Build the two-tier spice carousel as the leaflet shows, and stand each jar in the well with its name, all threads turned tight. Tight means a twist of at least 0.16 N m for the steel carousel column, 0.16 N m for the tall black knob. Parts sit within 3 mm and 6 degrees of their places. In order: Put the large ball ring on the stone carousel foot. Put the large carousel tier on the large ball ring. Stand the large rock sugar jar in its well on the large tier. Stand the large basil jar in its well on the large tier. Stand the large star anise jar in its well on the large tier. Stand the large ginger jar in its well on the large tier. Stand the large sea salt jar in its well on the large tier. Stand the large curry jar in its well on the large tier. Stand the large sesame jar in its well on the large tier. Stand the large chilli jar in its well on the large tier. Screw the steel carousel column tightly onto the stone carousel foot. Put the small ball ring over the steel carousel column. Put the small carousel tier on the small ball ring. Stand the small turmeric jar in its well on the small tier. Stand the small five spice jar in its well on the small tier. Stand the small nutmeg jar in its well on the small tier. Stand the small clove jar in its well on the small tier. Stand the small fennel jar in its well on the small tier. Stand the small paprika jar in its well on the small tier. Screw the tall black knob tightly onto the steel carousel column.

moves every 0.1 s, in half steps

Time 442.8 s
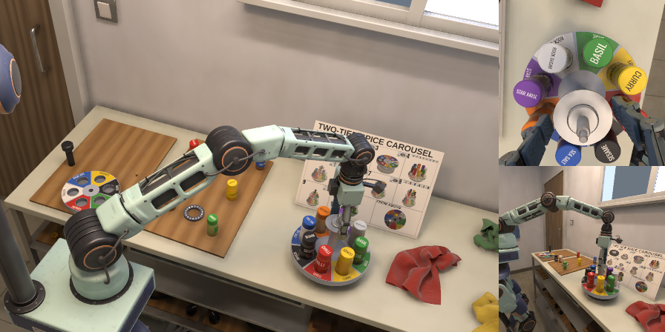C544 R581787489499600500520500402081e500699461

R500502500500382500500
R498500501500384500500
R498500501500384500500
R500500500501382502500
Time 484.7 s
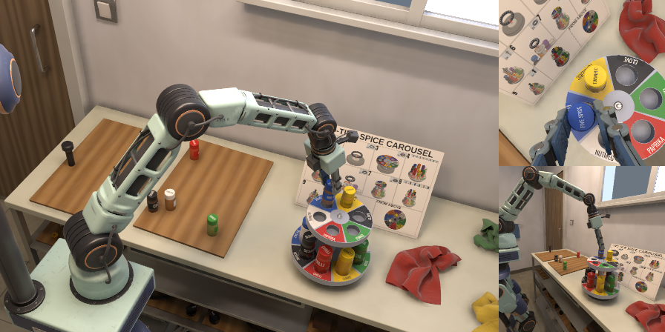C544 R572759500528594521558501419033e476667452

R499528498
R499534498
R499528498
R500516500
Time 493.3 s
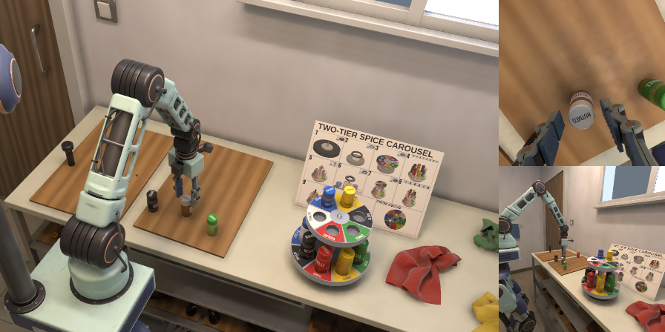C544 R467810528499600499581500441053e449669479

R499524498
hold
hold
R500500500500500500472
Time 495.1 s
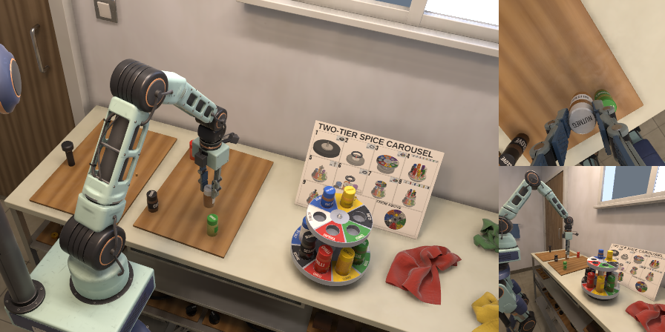C544 R486791521499600500578501438032e452661466

R601450459500508500500
R603448458499508498500
R601450459498508499500
R602448456499508498500
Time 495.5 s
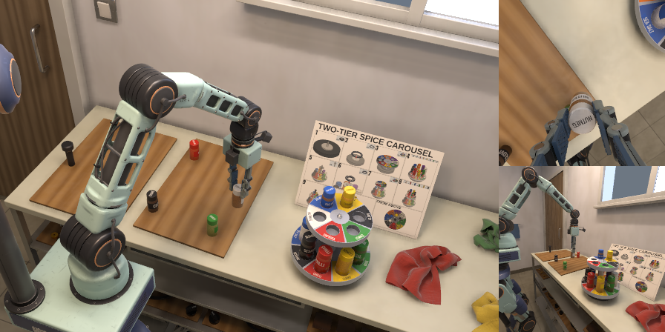C544 R511778510499600500574500433032e458660459

R602448456500508500500
R600448457500506500500
R603448458499506498500
R601448459499508498500
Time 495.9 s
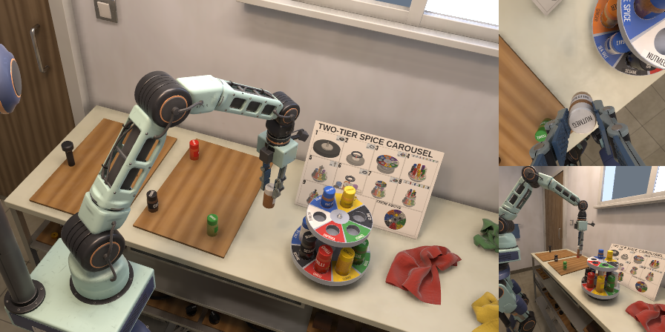C544 R531768502499600500571501429032e465662456

R599448459499508498500
R601448459500508500500
R599452459500508500500
R600462457499508498500
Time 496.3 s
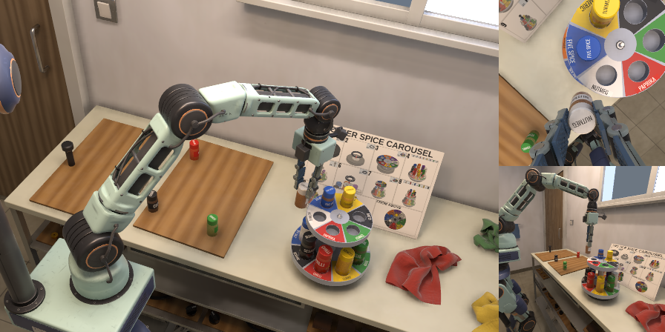C544 R556755492499600500566501425032e477669455

R593482461499506498500
R560514476499504498500
R523538492
R504530501
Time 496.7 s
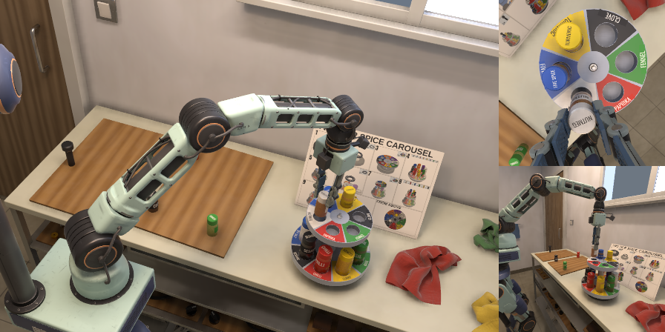C544 R566759488499600500564500423032e486677455

hold
hold
hold
R501514502
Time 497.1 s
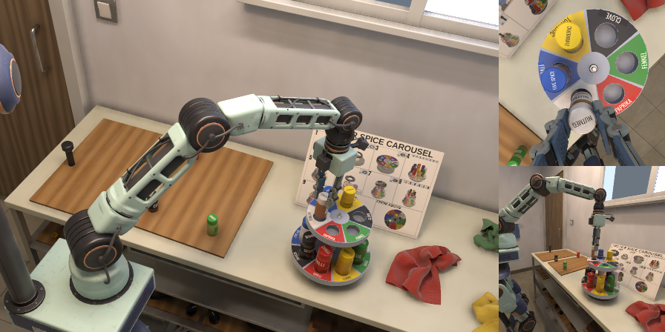C544 R567760488500600500564500423032e486677455

R501528502
R501532502
R500526500
R500516500
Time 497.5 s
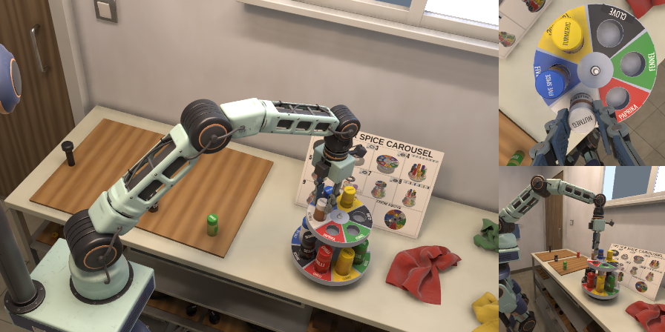C544 R567766488500600500564500423032e487678456

hold
hold
R500500500500500500514
hold
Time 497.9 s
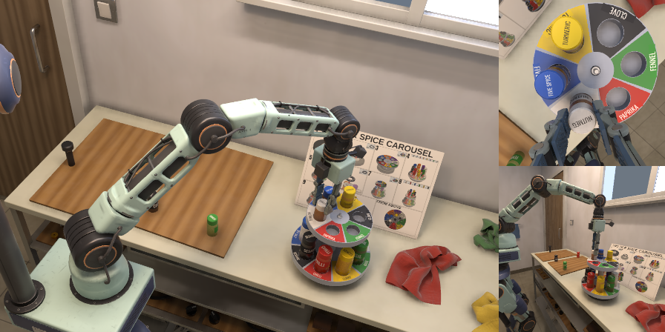C544 R567766488499600500564500423036e487678456

hold
hold
R500496500
R500474500
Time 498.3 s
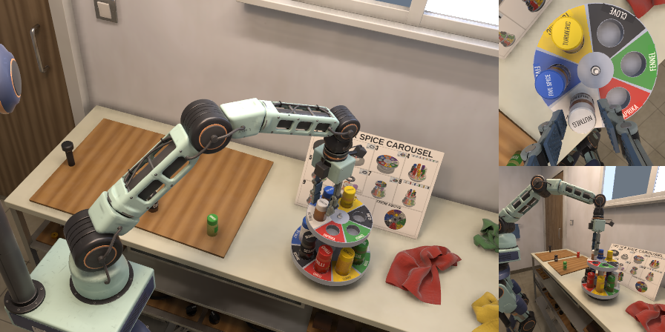C544 R567766488499600500564500423046e487678456

R494448502
R470430510
R443432519502498499507
R416470528505492497500
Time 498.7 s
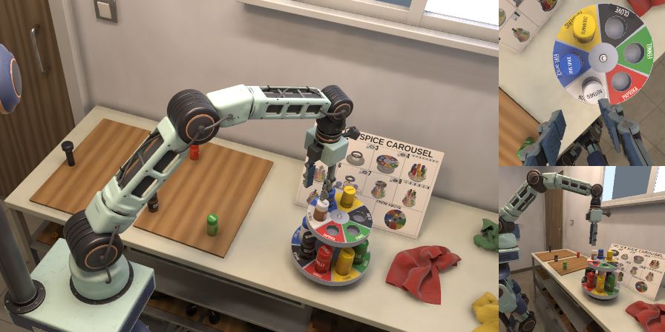C544 R558752491501600501565500424052e481671455

R399516533509486494500
R394538536509484496500
R394542536507486496500
R394546536507488496500
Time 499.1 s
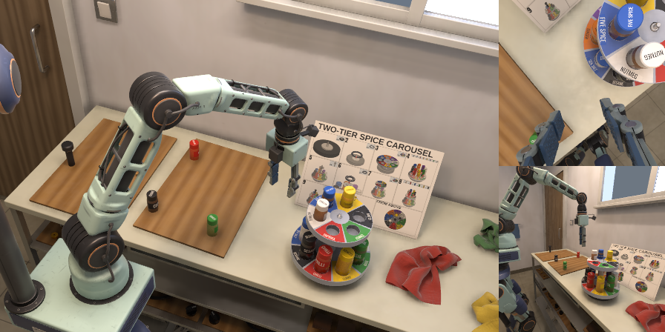C544 R535760499505600508573502432053e464659450

R394546536507488496500
R393546534507488496500
R397544533505488497500
R397544533505488497500
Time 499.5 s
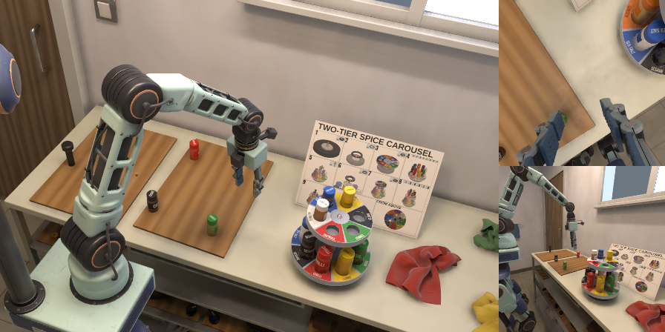C544 R511771506508599513579502439053e452654448

R398544535507488496500
R398544535508488498500
R395546534508488498500
R396544536507488496500
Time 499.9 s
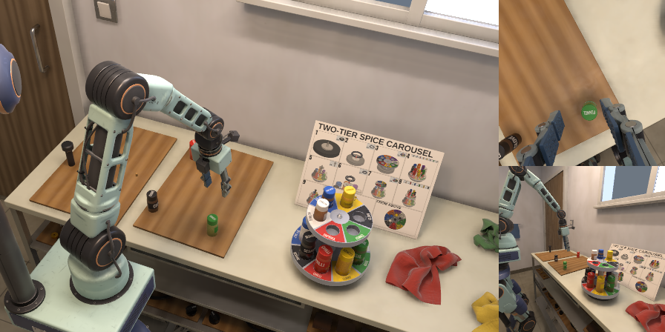C544 R488781513510598519584502446053e445652448

R396544536507488496500
R392546537507488496500
R397544533507488496500
R393546534507488496500
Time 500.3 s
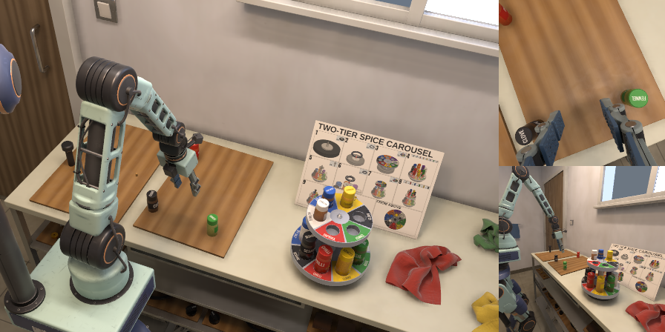C544 R465791521512596525589501454053e439653453

R396544536507488496500
R396544536507488496500
R401542532507488496500
R420532525506490498500
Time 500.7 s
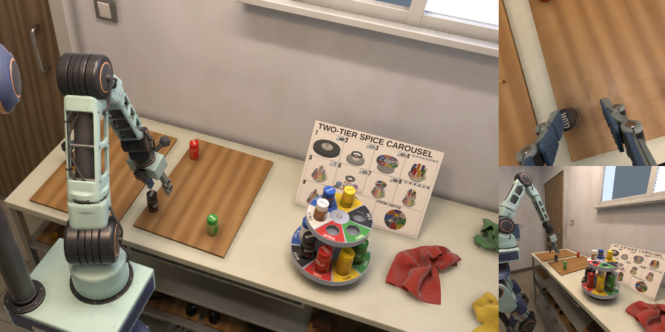C544 R443800528513594531593500462053e426657465

R444522517504494499500
R472512510502496499500
hold
hold
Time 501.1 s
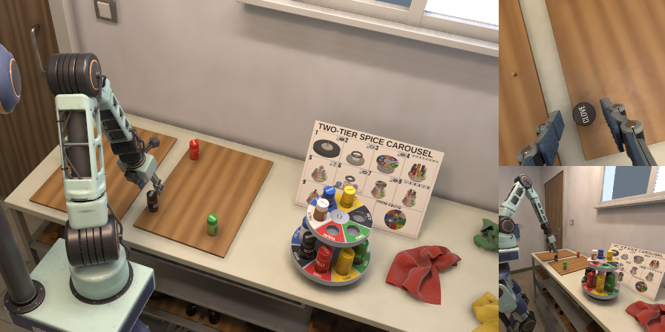C544 R438802530512594533593500464053e419659468

hold
R502520499
R502540501
R502546501
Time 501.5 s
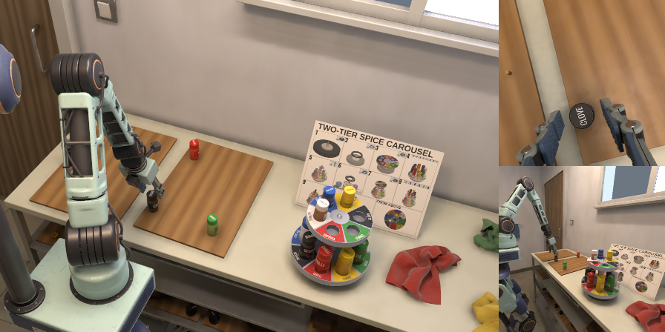C544 R438808530512594532593500464053e419661472

R500538500
R499522498
R500508500
hold
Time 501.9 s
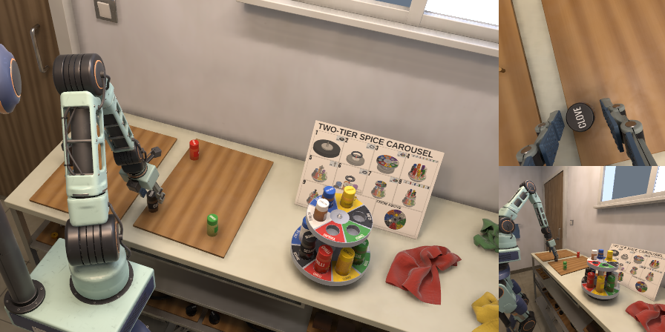C544 R438812530512594533593500464053e419665477

R500500500500500500472
hold
hold
hold
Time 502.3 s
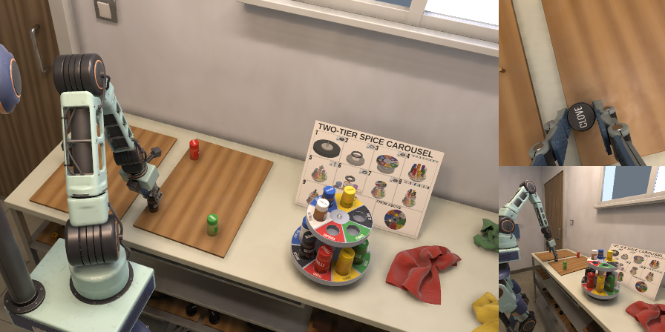C544 R438812530512594533593500464033e419665477

hold
hold
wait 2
R514478496
R533456491
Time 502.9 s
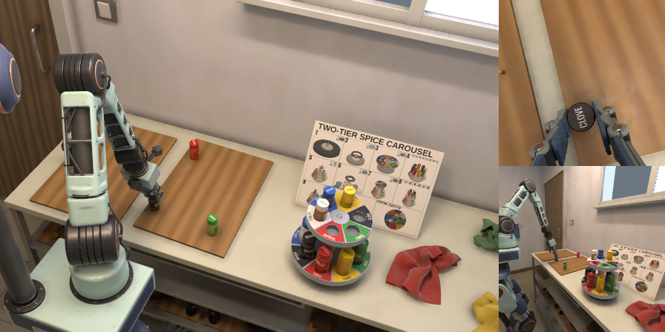C544 R439811530512594533593500464033e420664475

R563446481
R586446473
R598444472500502500500
R600446470
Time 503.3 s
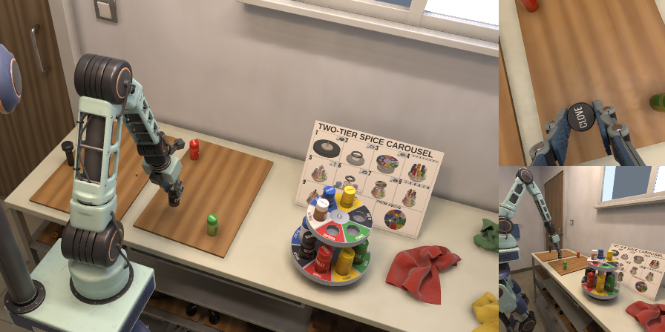C544 R459797524512594533593500464033e435656461

R600446470e554480430
R604444470e536484434
R608440469e529486437
R609442467500502500500
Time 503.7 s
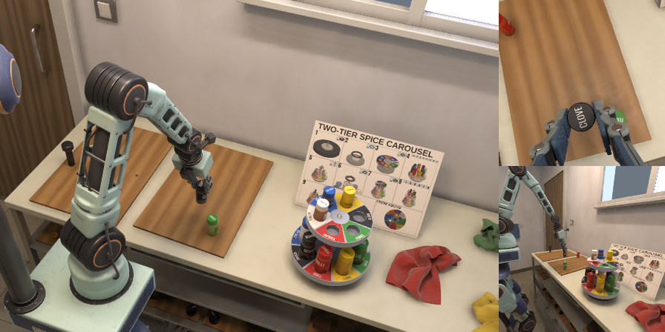C544 R482784518512594533593501463033e445652446

R607442467
R607442467
R605442468
R607440467499502498500
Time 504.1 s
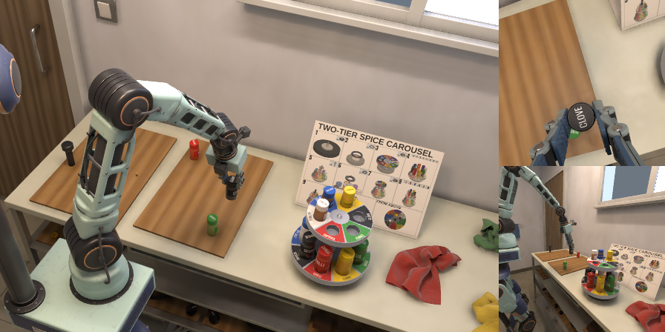C544 R502773512512594533593501463032e449651439

R609440467
R608442469
R608442469
R603442469
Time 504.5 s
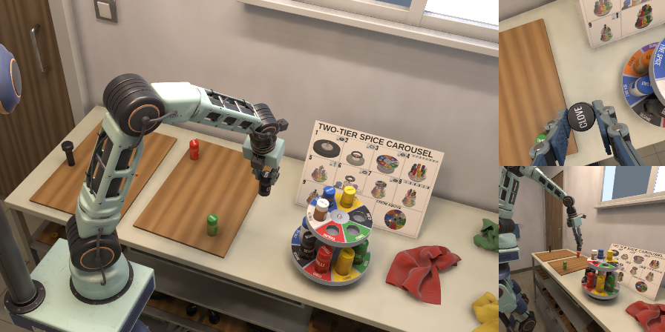C544 R526760505512594533593501462032e455652437

R607440467499502498500
R606444470
R608442469
R604444470
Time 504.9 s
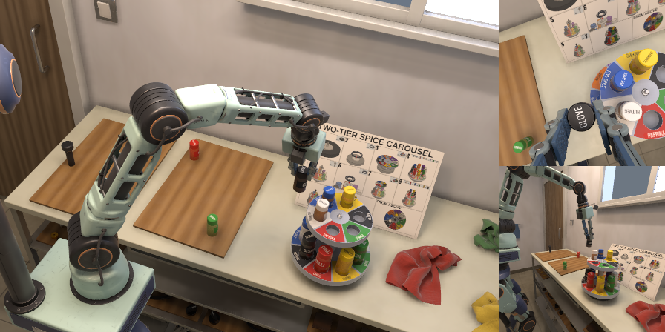C544 R553745497512594532592501462033e466657437

R605440468501502498500
R605442468
R604450470
R601460475500502500500
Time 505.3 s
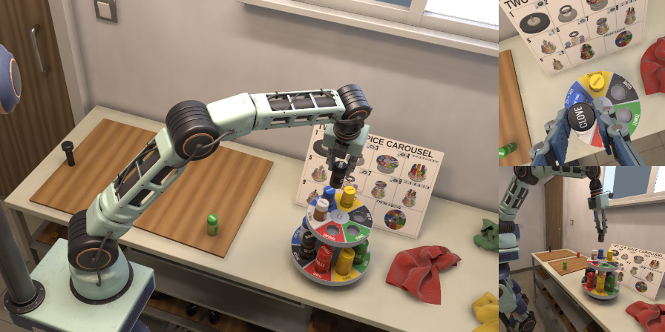C544 R576733491512594532592501461033e482667438

R594488479
R585540486501502498500
R567586495
R544610501
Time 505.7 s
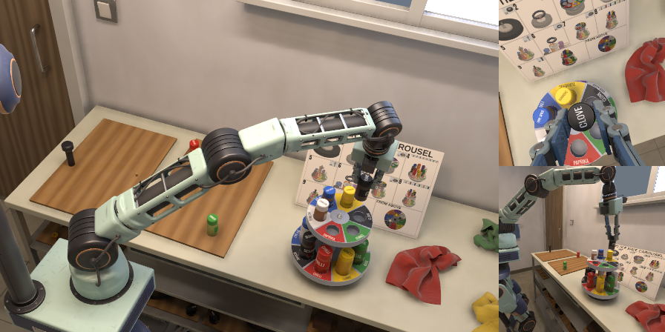C544 R592744488512594532592501460033e499685440

R524602506
R512580505
R505552505
R502524501
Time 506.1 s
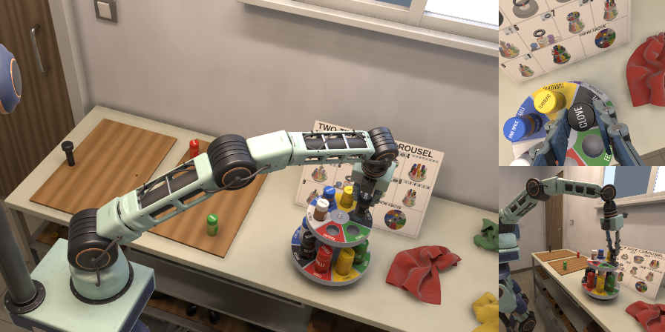C544 R595760489513594532592501460033e501689441

hold
hold
hold
R498512501
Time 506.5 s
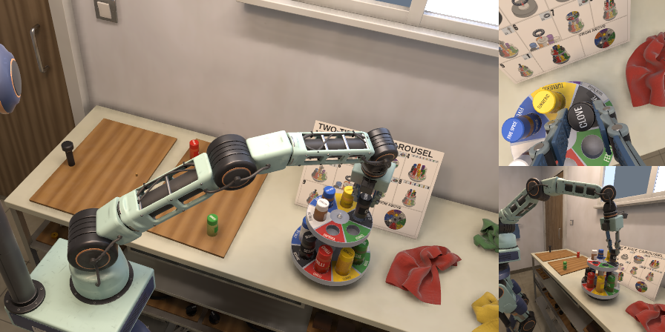C544 R595760489514594532592501460033e501689440

R498526501
R501532502
R502528499
R500518500
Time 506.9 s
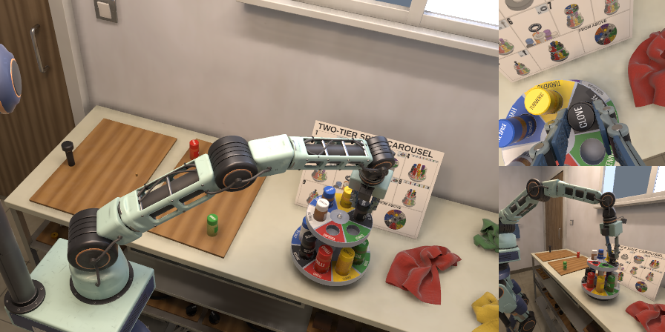C544 R595766489513594532592501460033e502690440

hold
hold
R500500500498500501513
hold
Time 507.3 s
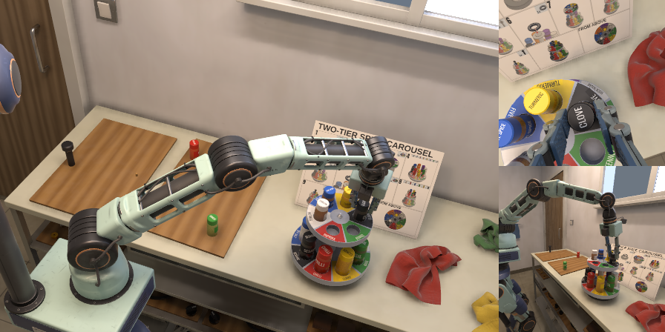C544 R595766489513594532592500460041e502690441

hold
hold
R500496500
R498472501
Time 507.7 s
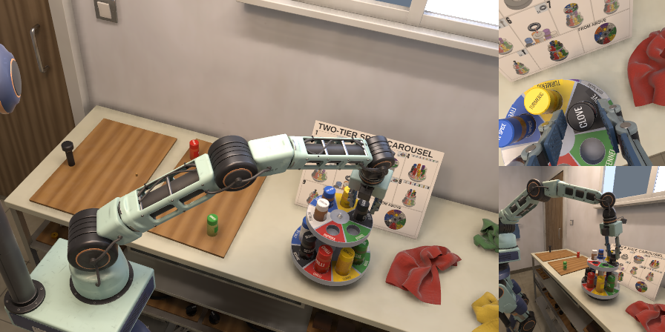C544 R595766489513594532592501460046e502690441

R492444502500500500507
R469424506
R439422512500502500500
R408456518499508502500
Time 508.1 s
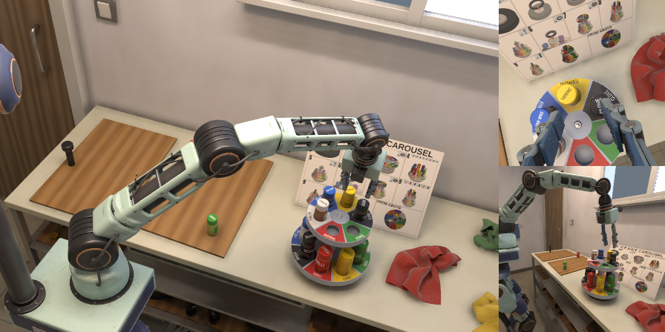C544 R586750490514594532591500458053e495680440

R390496521497514503500
R380520523495514503500
R378524522495512503500
R380528522495512505500
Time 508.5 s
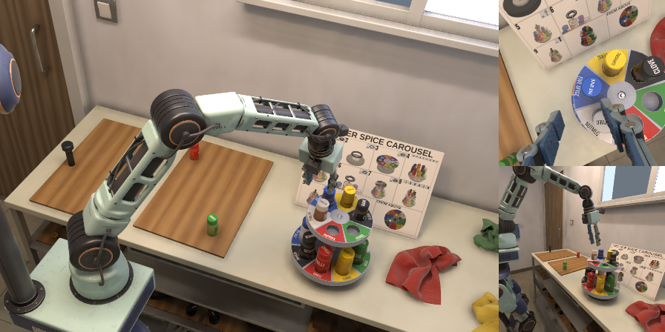C544 R563753495516595528587500450053e475662441

R380528523497510505500
R380526523497510503500
R378526522495510503500
R382526523495510505500
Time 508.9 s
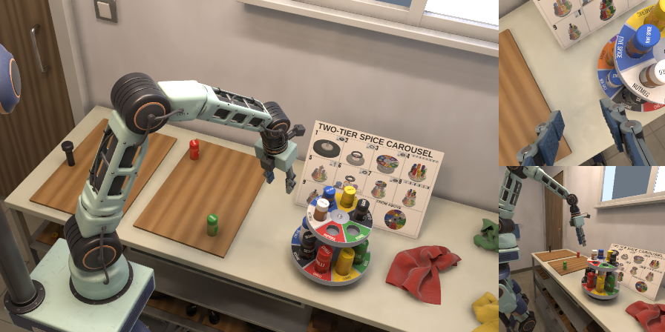C544 R536759500517596524582500443053e457654440

R382528523497512505500
R380526523497512505500
R382526523495510505500
R386536524495512505500
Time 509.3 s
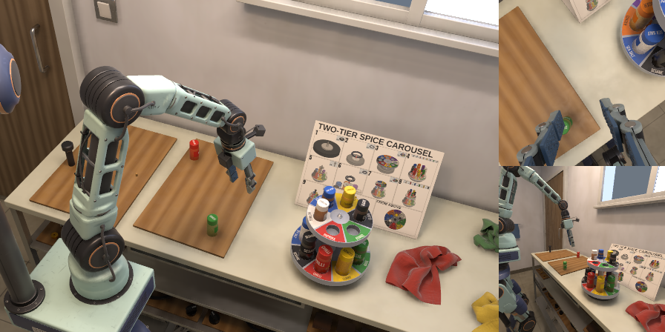C544 R507766505516597519576500435053e445650439

R394548522497514503500
R411574517497510503500
R439596512
R467614509e547524560
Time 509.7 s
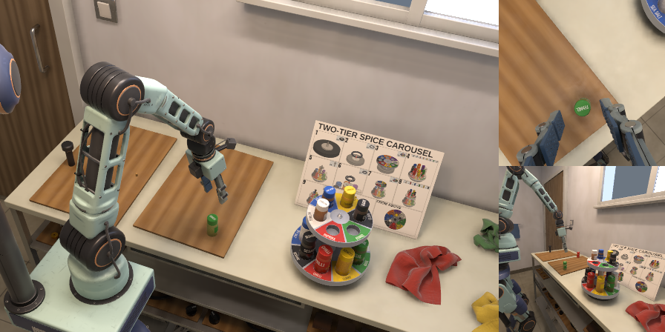C544 R490784508516597516572499431053e444651445

R488610503
R496594499
R500566500
R502530499
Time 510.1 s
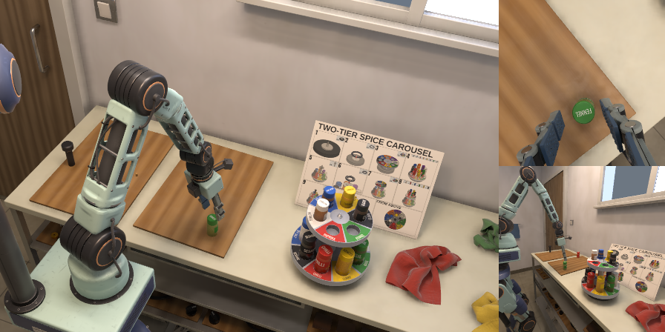C544 R489802508516597516572500431053e453658458

R501510498
hold
hold
R498520501
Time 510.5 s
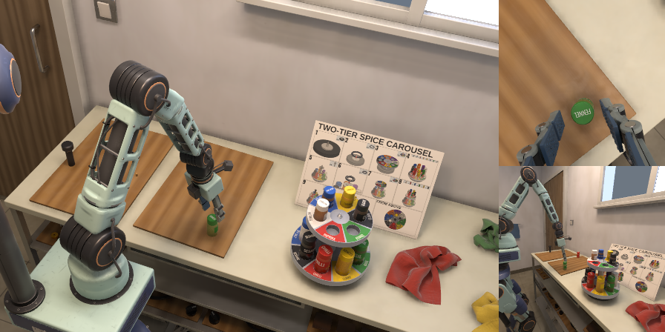C544 R489803508516597517572500431053e453658459

R496538501
R499544502
R500540500
R500524500
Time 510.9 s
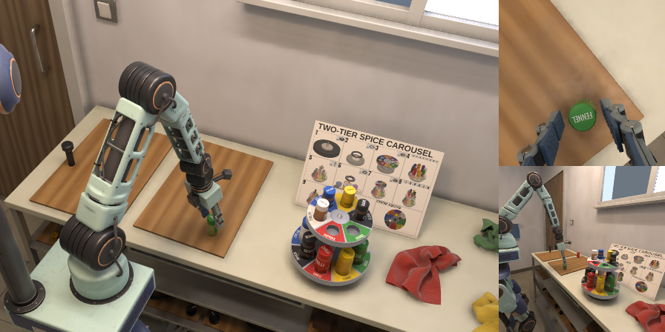C544 R488812508516597516572500431053e456663467

R500506500
hold
R500500500502500499472
R500500500
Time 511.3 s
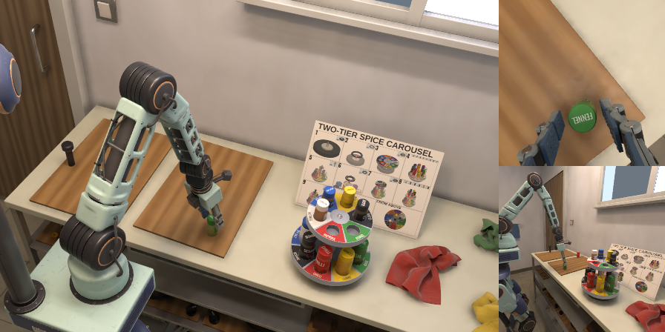C544 R488812509516597517572500431049e456664467

hold
hold
hold
hold
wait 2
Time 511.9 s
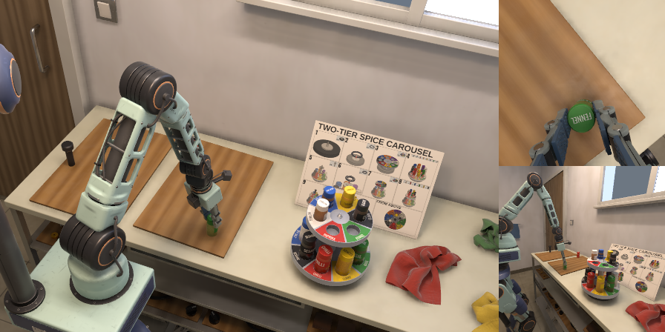C544 R488812508516597517572500431033e456664467

R501474498
R505444495
R520420480
R536410464
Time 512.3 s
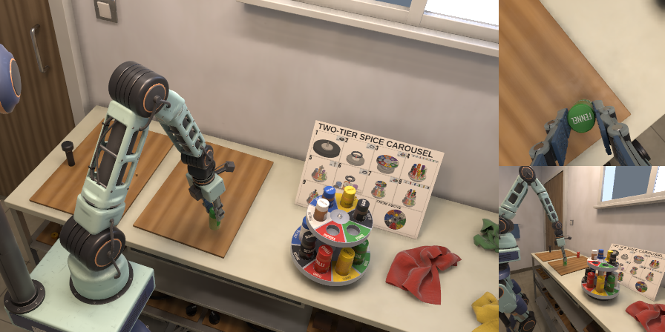C544 R491799505516597517572500431033e454658457

R554420444498504501500
R568438430498508501500
R577448424500508500500
R578450421500506500500
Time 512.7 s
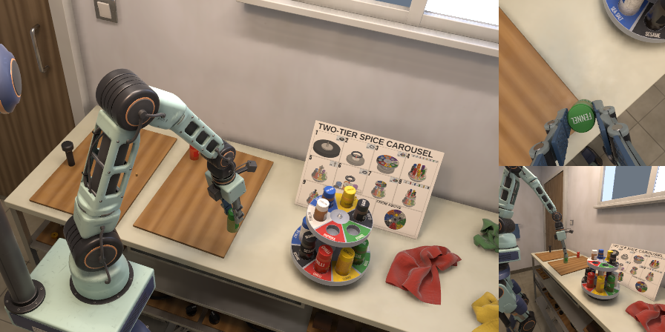C544 R506785490517597516569501427033e451652440

R580452425500506500500
R587450429498506501500
R591450439498506499500
R594450450499508498500
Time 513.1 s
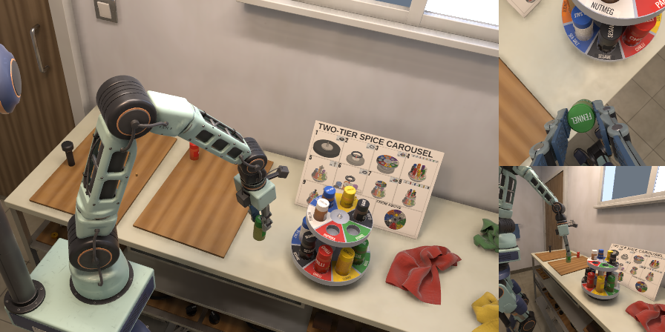C544 R526773476517597515566501424033e452651433

R597448462499508498500
R606446472499506498500
R609448483500506500500
R607452497499508498500
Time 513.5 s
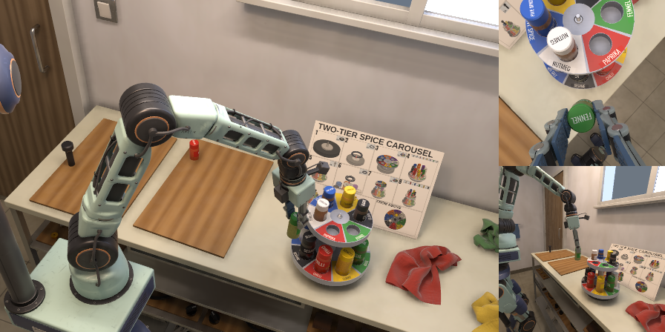C544 R549762471517597515562501421033e461654432

R607452507499508498500
R609450515499506498500
R612452518499506498500
R610458518501506496500
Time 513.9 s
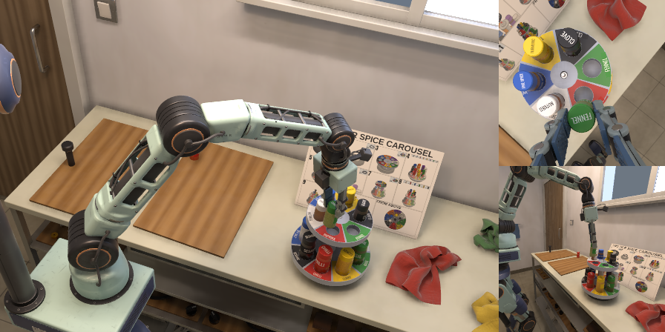C544 R573751474517598513557501418033e477663436

R602488518501506496500
R587524516501506498500
R555546512
R520546505
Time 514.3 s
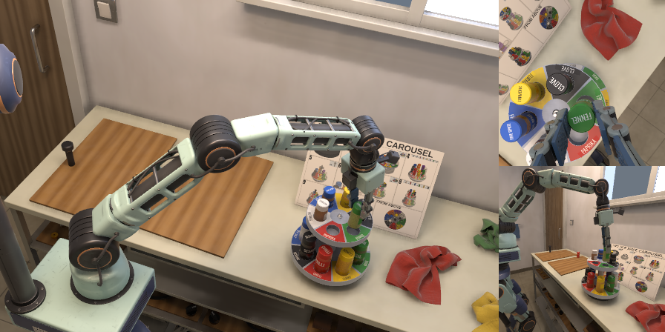C544 R588757477518598513555501416033e492677441

R502526499
hold
hold
hold
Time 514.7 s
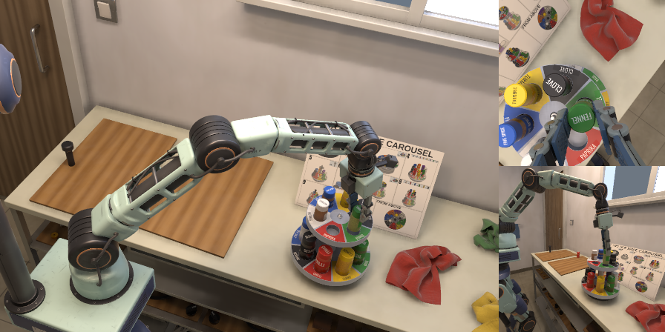C544 R589759477519597513555500416033e492677441

R500512500
R500528500
R502534499
R502528499e507506494
